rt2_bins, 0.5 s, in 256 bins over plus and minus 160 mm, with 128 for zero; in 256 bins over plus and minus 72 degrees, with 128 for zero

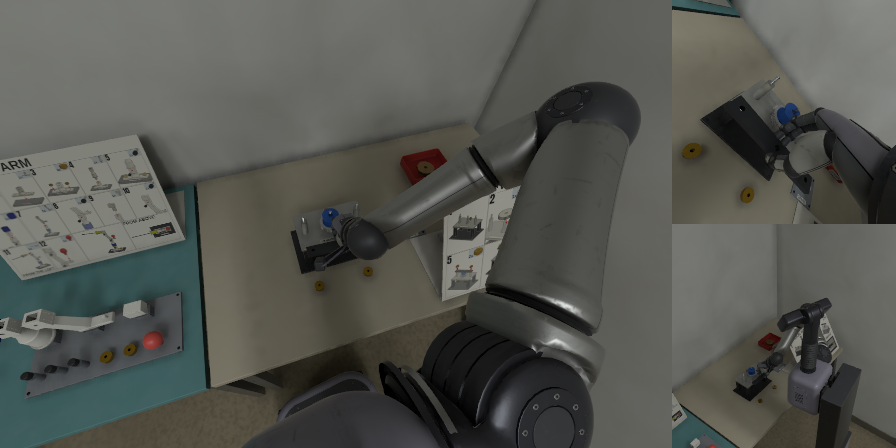R 407 -174 151, 0 0 -100, 99 -13 0, 20, tips 13 24 104, 19 56 105, 5 56 105, -8 36 47. Base. Head -24 57. Camera 114 -31 744, 49 -22 -84, -41 -91 0

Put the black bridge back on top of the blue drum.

0 182 121 143 127 129 130 239 128 128 128 128 128 128 128 128 128 128 128 128 128 128 128 128 128
